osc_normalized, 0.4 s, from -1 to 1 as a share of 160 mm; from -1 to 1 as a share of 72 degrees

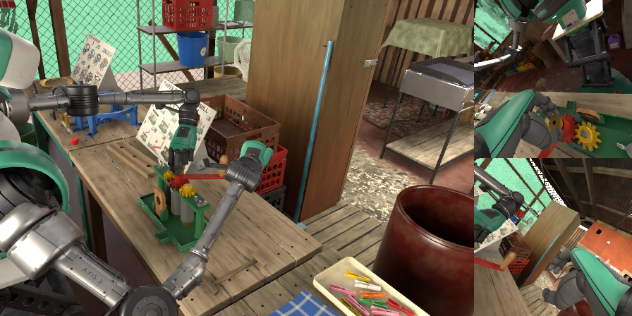R 600 -177 312, 47 39 -79, 61 50 61, 36, tips 15 21 124, 23 72 126, 7 72 125, -10 40 66, -21 39 60. L 513 61 205, 0 -4 -100, 74 67 -3, 22, tips 15 -26 124, 24 -61 125, 6 -63 125, -10 -43 56, -22 -42 51. Base. Camera -6 -839 840, 56 67 -49, 79 -61 8

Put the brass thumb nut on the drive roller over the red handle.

[0.000, 0.000, 0.000, 0.000, 0.000, 0.000, 0.25, 0.000, 0.000, 0.000, 0.000, 0.000, 0.000, 0.000, 0.000, 0.000, 0.000, 0.000, 0.000, 0.000, 0.000, 0.000, 0.001, -0.001, 0.000, -0.001, 0.000, -0.014, 0.86, 0.006, 0.016, 0.010, 0.000, 0.000, 0.000, 0.004, -0.011, 0.007, 0.000, 0.000, 0.000, 0.000, 0.000, 0.000, 0.000, 0.000, 0.000]
